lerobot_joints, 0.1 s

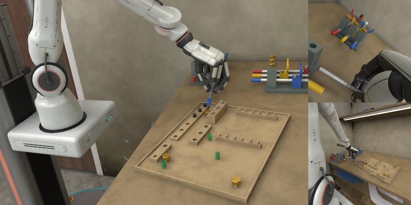R joints -33 8 122 -54 28 62, 553 259 48, 0 0 -100, 100 5 0, 7, tips 22 53 176, 35 81 179, 10 82 178, -15 61 79, -31 59 72. Torso joints 429. Base. Camera 798 -847 541, -36 83 -42, 93 34 -13
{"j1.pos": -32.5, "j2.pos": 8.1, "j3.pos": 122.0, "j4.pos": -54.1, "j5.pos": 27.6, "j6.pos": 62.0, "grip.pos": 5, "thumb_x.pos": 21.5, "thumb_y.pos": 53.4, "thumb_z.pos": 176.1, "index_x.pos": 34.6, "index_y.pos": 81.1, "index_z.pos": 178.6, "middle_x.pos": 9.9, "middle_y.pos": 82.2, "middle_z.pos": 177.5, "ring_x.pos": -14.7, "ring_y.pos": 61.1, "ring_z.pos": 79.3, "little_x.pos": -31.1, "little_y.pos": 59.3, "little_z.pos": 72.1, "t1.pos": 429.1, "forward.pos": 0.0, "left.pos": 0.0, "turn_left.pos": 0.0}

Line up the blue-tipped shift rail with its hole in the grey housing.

{"j1.pos": -33.4, "j2.pos": 8.3, "j3.pos": 121.6, "j4.pos": -55.9, "j5.pos": 28.4, "j6.pos": 64.9, "grip.pos": 0, "thumb_x.pos": 27.4, "thumb_y.pos": 92.3, "thumb_z.pos": 158.1, "index_x.pos": 29.4, "index_y.pos": 59.3, "index_z.pos": 169.6, "middle_x.pos": 7.8, "middle_y.pos": 64.2, "middle_z.pos": 168.5, "ring_x.pos": -15.1, "ring_y.pos": 61.6, "ring_z.pos": 78.8, "little_x.pos": -30.4, "little_y.pos": 59.3, "little_z.pos": 72.1, "t1.pos": 429.1, "forward.pos": -0.2, "left.pos": -0.2, "turn_left.pos": 0.0}
